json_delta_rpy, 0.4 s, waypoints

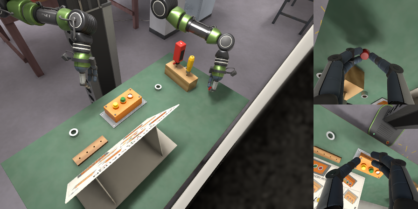R 223 -238 1031, 0 0 -100, -57 82 0, 24, tips 0 -21 145, 12 20 147, -12 20 147. L 575 232 914, 1 1 -100, 52 -85 0, 14, tips 0 15 145, 12 -15 146, -12 -15 146. Base. Camera 777 -469 1604, -38 48 -79, 73 68 6

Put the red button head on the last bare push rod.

{"right": {"position": {"x": -0.1, "y": -0.2, "z": 0.0}, "rotation": {"roll": 0.0, "pitch": -0.1, "yaw": 0.0}, "thumb": {"thumb_x": 0.0, "thumb_y": 0.5, "thumb_z": 0.0}, "index": {"index_x": 0.0, "index_y": -0.3, "index_z": 0.0}, "middle": {"middle_x": 0.0, "middle_y": 0.8, "middle_z": 0.1}}, "left": {"position": {"x": -79.6, "y": -110.6, "z": 18.7}, "rotation": {"roll": 0.3, "pitch": 0.7, "yaw": -26.0}, "grip": 0.00, "thumb": {"thumb_x": 0.0, "thumb_y": -3.0, "thumb_z": -0.8}, "index": {"index_x": 0.0, "index_y": 2.8, "index_z": -0.8}, "middle": {"middle_x": 0.0, "middle_y": 2.7, "middle_z": -0.8}}, "base": {"forward": -0.1, "left": 0.0, "turn_left": 0.0}}
